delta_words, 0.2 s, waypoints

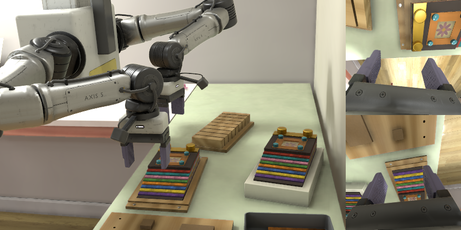R -80 379 876, 0 100 0, -97 0 23, 70. L -31 381 1199, 0 100 0, -46 0 -89, 80. Base. Camera 524, -2 30 95, 100 6 0

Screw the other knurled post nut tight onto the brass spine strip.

R right 0 L right 5 up 11 away 10 ccw 29
